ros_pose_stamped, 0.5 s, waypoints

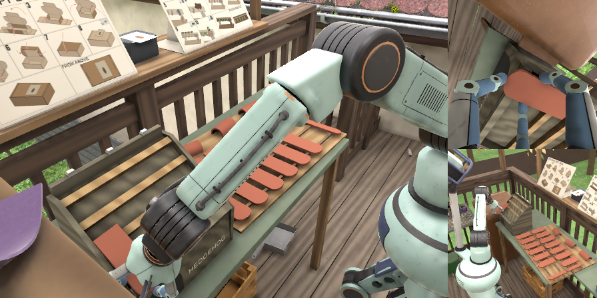R 494 446 157, 47 -11 -87, 85 -21 49, 62, tips 0 -37 146, 35 21 146, -34 20 146. Base. Camera 166 743 728, 36 -74 -57, -91 -40 -4
pose: {position: {x: 0.4937, y: 0.4461, z: 0.1567}, orientation: {x: 0.761, y: 0.599, z: 0.156, w: 0.196}}
gripper: {position: 0.0618}
thumb: {thumb_x: 0.0000, thumb_y: -0.0372, thumb_z: 0.1460}
index: {index_x: 0.0345, index_y: 0.0209, index_z: 0.1461}
middle: {middle_x: -0.0336, middle_y: 0.0202, middle_z: 0.1462}
base: {forward: 0.0000, left: 0.0000, turn_left: 0.000}

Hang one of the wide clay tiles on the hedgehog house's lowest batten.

pose: {position: {x: 0.4924, y: 0.4485, z: 0.1553}, orientation: {x: 0.760, y: 0.599, z: 0.157, w: 0.197}}
gripper: {position: 0.0746}
thumb: {thumb_x: 0.0000, thumb_y: -0.0450, thumb_z: 0.1460}
index: {index_x: 0.0412, index_y: 0.0243, index_z: 0.1464}
middle: {middle_x: -0.0397, middle_y: 0.0238, middle_z: 0.1465}
base: {forward: -0.0002, left: 0.0001, turn_left: 0.000}
